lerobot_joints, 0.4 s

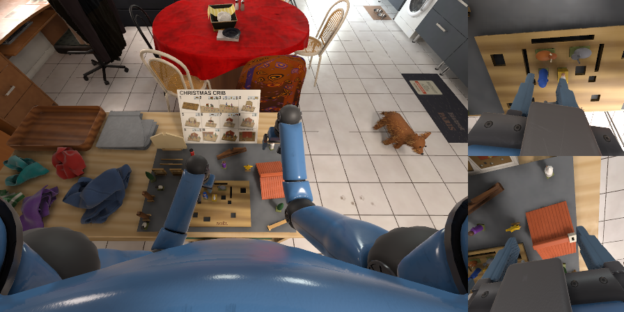R joints -4 18 97 0 -109 4, 553 -186 210, 10 0 -99, 0 -100 0, 94. L joints -16 -5 107 0 -102 1, 394 127 111, 1 0 -100, -26 -97 0, 38. Torso joints 801. Base. Head 0 60. Camera 97 0 910, 50 0 -87, 0 -100 0
{"right_j1.pos": -3.6, "right_j2.pos": 17.9, "right_j3.pos": 97.1, "right_j4.pos": -0.2, "right_j5.pos": -109.0, "right_j6.pos": 3.6, "right_grip.pos": 100, "left_j1.pos": -15.9, "left_j2.pos": -4.8, "left_j3.pos": 107.4, "left_j4.pos": -0.3, "left_j5.pos": -102.4, "left_j6.pos": 1.0, "left_grip.pos": 40, "t1.pos": 801.2, "forward.pos": 0.0, "left.pos": 0.0, "turn_left.pos": 0.0, "pan.pos": -0.1, "tilt.pos": 59.9}

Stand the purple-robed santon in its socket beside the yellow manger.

{"right_j1.pos": -3.6, "right_j2.pos": 17.9, "right_j3.pos": 97.1, "right_j4.pos": -0.2, "right_j5.pos": -109.0, "right_j6.pos": 3.6, "right_grip.pos": 100, "left_j1.pos": -17.9, "left_j2.pos": 8.6, "left_j3.pos": 92.0, "left_j4.pos": 0.0, "left_j5.pos": -100.3, "left_j6.pos": 0.6, "left_grip.pos": 42, "t1.pos": 801.2, "forward.pos": 0.1, "left.pos": 0.0, "turn_left.pos": 0.0, "pan.pos": -0.1, "tilt.pos": 59.9}
